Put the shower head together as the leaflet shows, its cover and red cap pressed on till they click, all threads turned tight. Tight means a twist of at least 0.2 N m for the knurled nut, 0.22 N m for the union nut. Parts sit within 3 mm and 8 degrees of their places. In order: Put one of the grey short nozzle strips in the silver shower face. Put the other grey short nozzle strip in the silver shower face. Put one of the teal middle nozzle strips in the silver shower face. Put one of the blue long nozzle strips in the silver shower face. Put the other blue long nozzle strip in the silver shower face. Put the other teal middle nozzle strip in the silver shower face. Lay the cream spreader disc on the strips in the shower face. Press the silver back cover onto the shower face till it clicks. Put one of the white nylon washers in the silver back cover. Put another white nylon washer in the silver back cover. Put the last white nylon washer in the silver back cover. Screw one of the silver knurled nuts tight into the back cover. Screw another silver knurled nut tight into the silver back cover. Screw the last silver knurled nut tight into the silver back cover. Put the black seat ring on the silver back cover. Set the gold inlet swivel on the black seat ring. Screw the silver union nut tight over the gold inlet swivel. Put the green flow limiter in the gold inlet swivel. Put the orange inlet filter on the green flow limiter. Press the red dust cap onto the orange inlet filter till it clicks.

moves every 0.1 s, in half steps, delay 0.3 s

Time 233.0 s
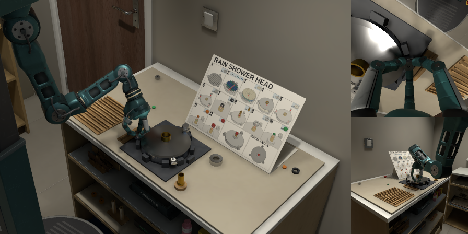C538 R469776582500600500442500581017t500483651i513507651m484509652e403739569

R500498500498516501500
Ri464480468m539479465
R499498496
Rt500528484i471484478m531483476
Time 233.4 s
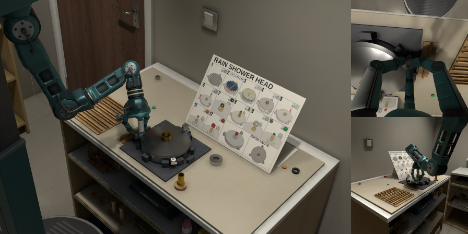C538 R469776582500600500467500594017t500481652i512507651m486508651e407738571

Rt500510496i489494494m512493494
Rt500499500i500500501m500500501
Rt500499500i501500500m499500500
Rt500499499i501501499m499501499
Rt500498500i501501499m499500499
Rt500497500i502501500m499501499
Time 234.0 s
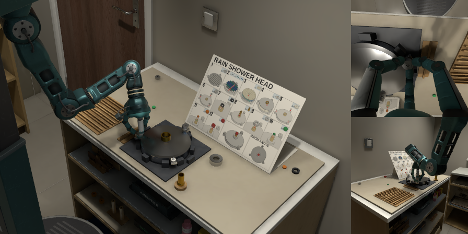C538 R469776582500600500468500595020t500478652i513508652m484509653e407738571

Rt500498500i502501500
Rt500501500m500500499
Rt500501500m500500499
R500500500500494500500
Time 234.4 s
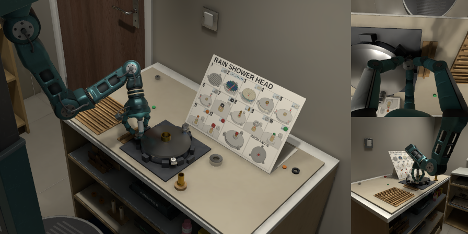C538 R469776582500600500468500595026t500476652i516509651m481511652e407738571

R502502499500460500500
R501502502500432500500
R499500518502450499500
R497500532502482499500
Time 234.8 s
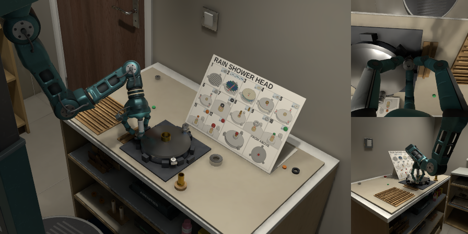C538 R470776582500600500456500590026t500477652i517510651m481511651e405739570

R493500518t500502499
R486502495
R475502486t500508498
R468500484t500508497
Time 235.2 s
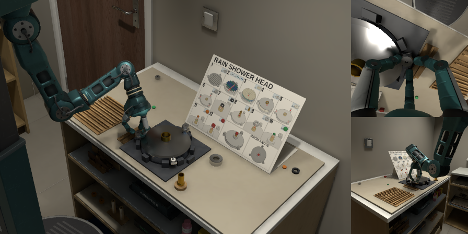C538 R469776585500600500437500578030t500471654i517510651m481511651e403739569

R476500475t500510497
R496500471t500511496
R516502481t500506498
R527502490t500499501m503498500
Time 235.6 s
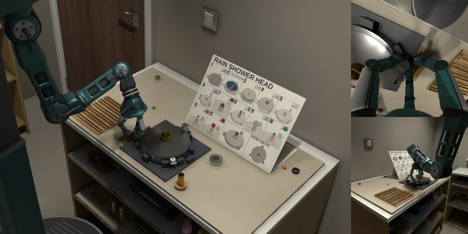C538 R465776580500600500437500578026t500478651i517510651m481511651e398740567

R531500484t500496502
R530500480m506497499
R530502493m509495497
R527500510t500499500m511494496
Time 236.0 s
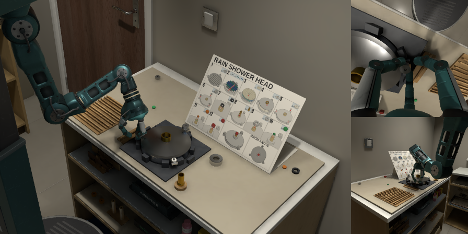C538 R469776579500600501437500577029t500480651i517510651m476514654e401740567

R511498522t500499500m509495497
R497498530i497498499m501500500
R496500535i495497498m498501501
R500502543i494496498m497502501
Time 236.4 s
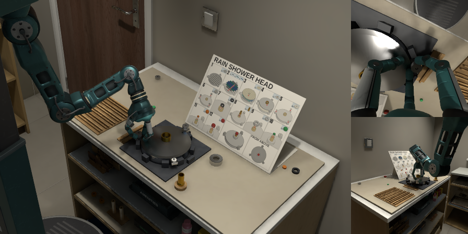C538 R473776579500600500437500578026t500477652i520512652m485509651e405739568

R490500533i490494496
R478500521i488493495
R476500498i492495496
R474500482i499500500
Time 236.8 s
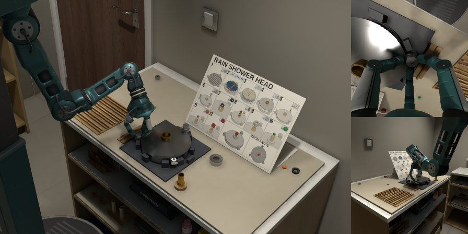C538 R472777585500600500437500578027t500477652i519511652m483510651e405739570

R470502480t500505498i503502501
R471502484t500507498i504502502
R494500489t500510497
R524498492500494500500t500511497
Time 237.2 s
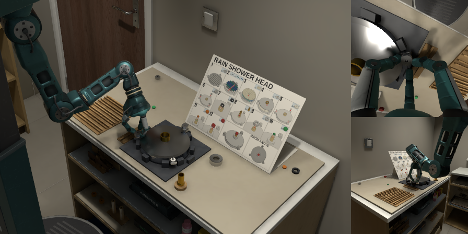C538 R468776584501600500437500578028t500470654i514508650m482510652e401740568

R525498496500464500500t500509497
R512500499500432503500
R502500499500418500500t500503498
R499500498502416499500t500501499i498499499
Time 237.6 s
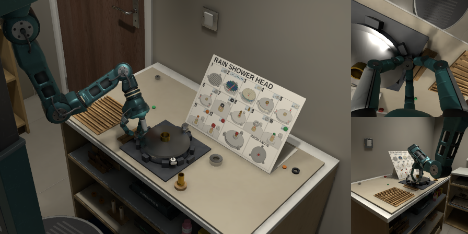C538 R469776581500600500429500570024t500479651i517510651m482510652e400740567

R499500498502414499500t500498501i497498499
R500500500502420499500t500498501
R501500502500450497500t500498501i497498499
Rt500498501
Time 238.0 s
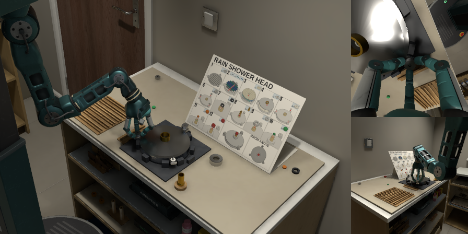C538 R469776581499600500401499514024t500480650i518510651m482510652e394741563

R500500500500498500500t500498501
Ri497498498
Rt500499500
hold
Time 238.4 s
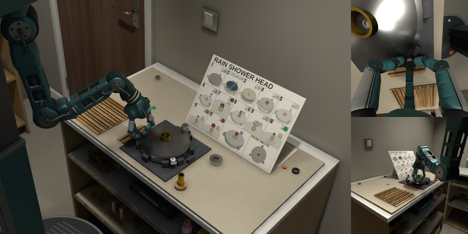C538 R470776581500600500400500491025t500478652i517510651m482510652e392741562

hold
Rt500504501i502501502m503498501
Ri503502502
Rt500504500
Rt500506500m499501500
Rt500506500
Rt500505498i493496497m508495496
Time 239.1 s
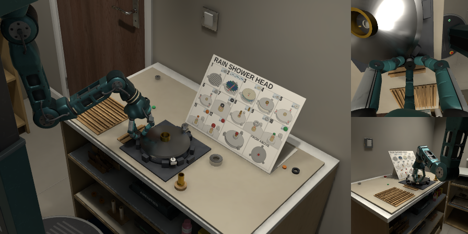C538 R470776581500600500400500492024t500481653i519511652m483510653e393741562

Rt500513492i482489490m520488489
Rt500520487i473484483m529483481
Rt500526484i469482477m533481475
Rt500528482i465480473m535479471
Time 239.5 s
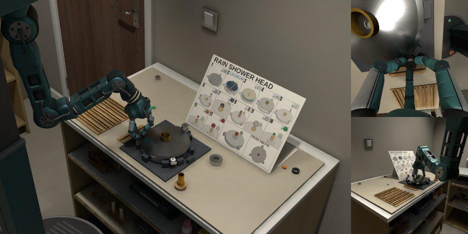C538 R470776582500600500400500492020t500484652i517510652m484509652e393741562

Rt500530479i462478468m538478466
Rt500531478i461477466m539477464
hold
R499498498500518500500
R499498498500546500500
R499498498498566501500
R499498498498576501500
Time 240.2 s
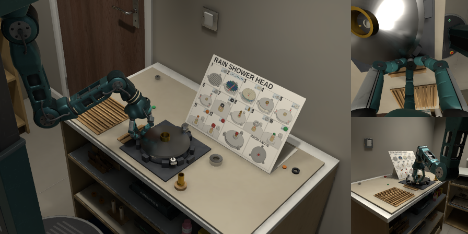C538 R470777582500600500400500493017t500486651i517510651m486508652e393741562

R498498497500578500500
R498498497500578500500
R499498498499560498500
R500498500499532498500t500529480i465479468m543475461
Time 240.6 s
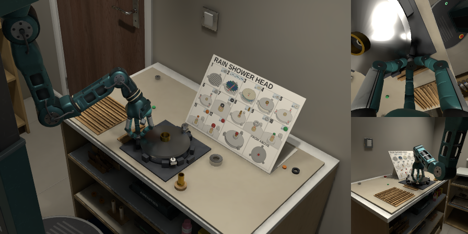C538 R470777581499600500408499540017t500486651i517510651m485508652e397741565

hold
hold
R500498500498532501500
R500498500498556501500
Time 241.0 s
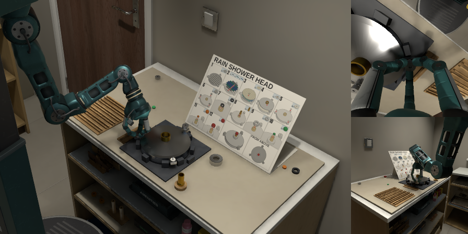C538 R470776581500600501426500568017t500487650i514508651m482510653e400740567

R502498499498542501500
Rt500528481i465480469m543474460
hold
R502498499499506498500m543473460
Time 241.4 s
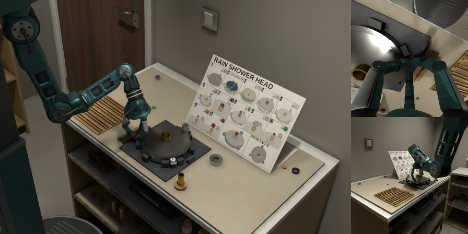C538 R470776581500600501444499583017t500486650i514508651m482510653e403739569

Rm543473459
Rm543473459
Rt499528481i465481469m543473459
Rt500522487i472484479m535478472
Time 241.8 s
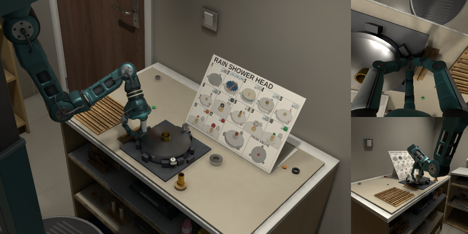C538 R470776581500600500447500585017t500486650i514508650m482510653e403739569

Rt500508496i489494494m514491493
Rt500499500i501500500m500500501
Rt500499500m499500500
R500500500t500499500i501501500m499500500
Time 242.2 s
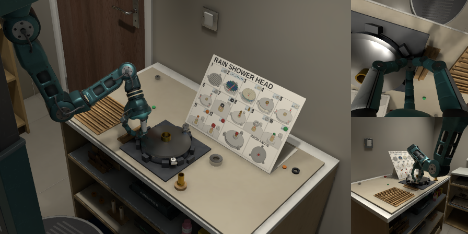C538 R470776581500600500447500585017t500486650i514508651m482510653e404739569

Rt500498500i501501500m499500499
Rt500496499i503502499m498501499
Rm498501499
Rt500498500
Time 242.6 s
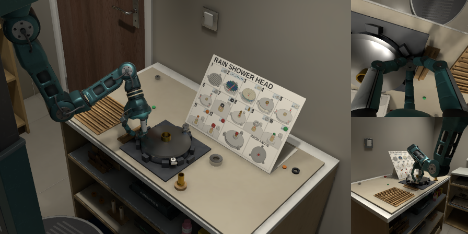C538 R470776581500600500448500585023t500484651i516509651m479512654e404739569

Rt500497501i502501501
Rt500496502i502501502m501500500
Ri502501502
Rt500497501
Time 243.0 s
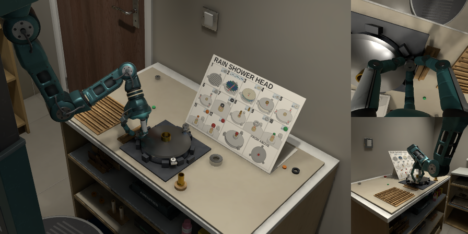C538 R470776581500600500448500585028t500480651i519511651m477513653e404739569

hold
Ri501500500
hold
R500498500
R500498500500494500500
R501500502501460502500
R500502503501422502500
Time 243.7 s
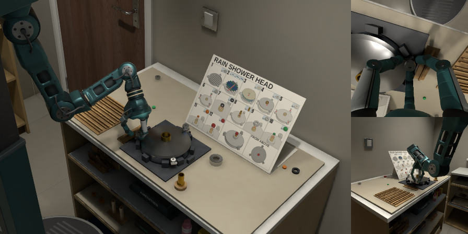C538 R470776581500600500448500585033t500476652i521512652m478512653e404739569

R498502501500406500500
R497500500500404497500
R498500501502404499500
R498500501500410500500
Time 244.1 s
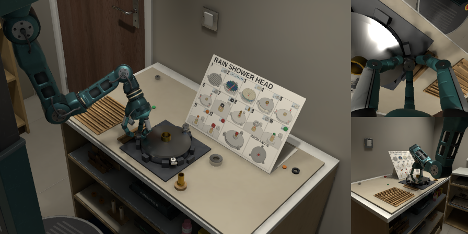C538 R470776581499600500410499543033t500476652i521512652m478512653e398741566

R501500502500444497500
hold
R500500500500498500500
hold
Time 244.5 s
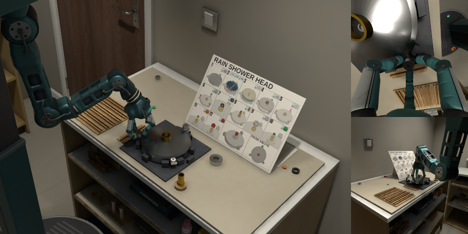C538 R470776581500600500400500493033t500476652i521512652m478512653e393741562

Rt500502500i498499500m503498500
Rt500505500i496498500m505497500
hold
Rt500505500i496498500m505497500
Rt500499500i496497500m505497500
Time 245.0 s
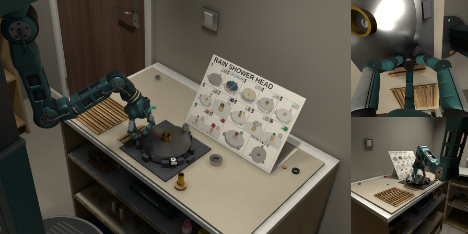C538 R470776581500600500400500492031t500476652i521512652m480512653e393741562

Rt500499500i496497500m501500500
Ri495497500m500500499
Rt500509497i491495495m511494494
Rt500522489i476486483m527484482
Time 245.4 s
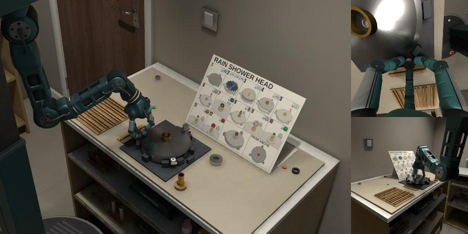C538 R470776582500600500400500492023t500478653i515509653m483510653e393741562

Rt500528485i470483476m534480475
Rm533481476
Rt500525486
hold
Rt500526485i469482475m534481474
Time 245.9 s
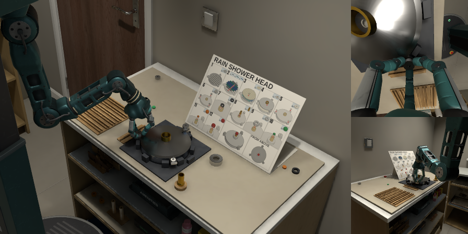C538 R470776582500600500400500492018t500481652i514508652m485509652e393741562

Rt500529482i466480471m537479469
R497498500500504500500t500534478i461478464m541477462
R497500500500530500500m541477462
R498500501500558500500m541477462
R498498504500572500500t500533478
R499498506500576500500
R502498506500576500500i464480466m542476462
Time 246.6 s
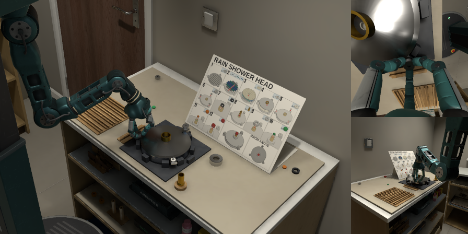C538 R470777581500600500400500507017t500482652i513507651m484509652e394741563

R504498502500572500500
R503500498500548500500t500536476m538479465
R504500495
hold
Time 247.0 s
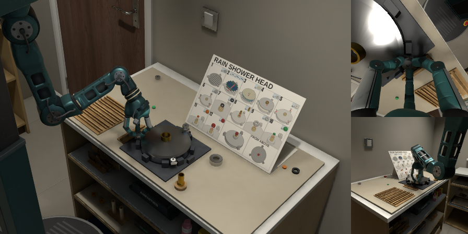C538 R469776582500600500418500557017t500479652i512507651m487507651e399740566

hold
Rt500521490i479488486m521488486
Rt500501500i499500500m501500500
Rt500499500i501500500m499500500
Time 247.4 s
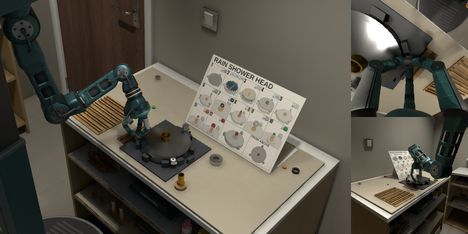C538 R469776583500600500425500567017t500478652i513507651m488507651e400740567

R504500495t500498500i501501500m499500500
Rt500498499i501501499m500500499
Rt500498500i501501500m500500499
Rt500497500i503501500m499501499
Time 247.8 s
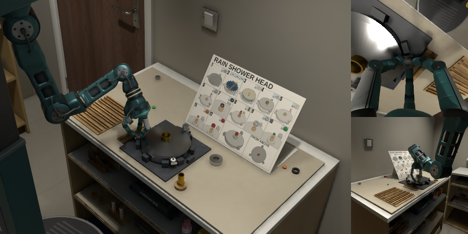C538 R469776582500600500426500568022t500476653i515508652m485509653e400740567

Rt500499500m499500499
Rt500501500
Rm500500499
Rm501499499
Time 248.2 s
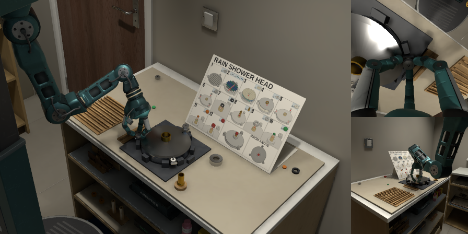C538 R470776582500600500427500568027t500474653i517510652m483510652e400740567

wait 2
R500486503t500496500i506503500m494503500
R500474507500498500500i507504500m492505500
R504470532500488500500t500496500
R507472560500478500500i504502501m496502501
